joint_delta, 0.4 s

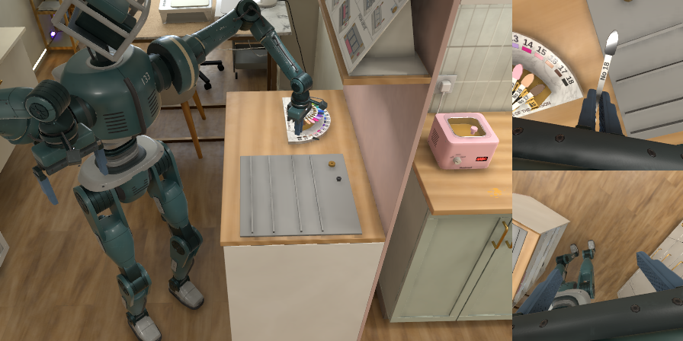R joints -15 132 41 99 -46 100 -147, 375 -300 506, 0 0 -100, 0 -100 0, 110. L joints 6 103 -45 97 101 -50 9, 290 568 105, 1 0 -100, 22 -97 0, 7. Torso joints 489. Base. Camera 1137 -554 1191, -51 53 -68, 73 68 -1

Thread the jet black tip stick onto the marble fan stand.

L541546395469594541203493 B500500500
